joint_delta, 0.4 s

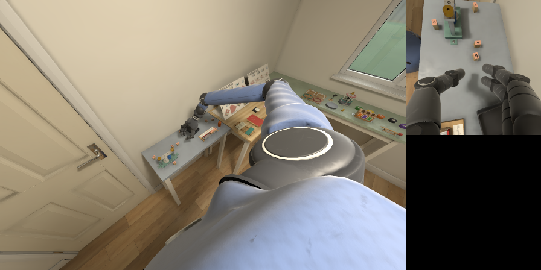R joints 56 65 -82 86 -47 15 114, 741 -453 87, 17 52 -84, 98 -15 10, 36, tips 0 -30 177, 15 28 178, -15 29 178. Torso joints 922. Base. Head -43 49. Camera 113 -64 935, 48 -45 -76, -68 -73 0

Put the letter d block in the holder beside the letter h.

R422531541586647392662499t500500500i500500500m500500500 E500500
